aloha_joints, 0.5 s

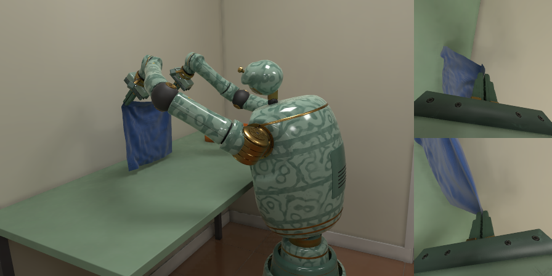R joints 113 15 -50 69 87 -123 -11, 715 -146 336, 72 -2 -69, 69 1 72, 2. L joints 139 25 -100 71 110 -87 -16, 712 162 338, 72 1 -69, 69 1 72, 2. Torso joints 203. Base. Camera -395 1278 548, 53 -82 -24, -85 -53 -5
[2.435, 0.429, -1.738, 1.239, 1.917, -1.524, -0.272, 0.02, 1.966, 0.261, -0.868, 1.208, 1.524, -2.147, -0.188, 0.02, 0.203, 0.000, 0.000, 0.000]

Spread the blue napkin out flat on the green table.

[2.445, 0.522, -1.799, 1.481, 1.949, -1.536, -0.129, 0.00, 1.881, 0.362, -0.915, 1.451, 1.717, -2.289, 0.048, 0.01, 0.204, 0.000, 0.000, 0.000]
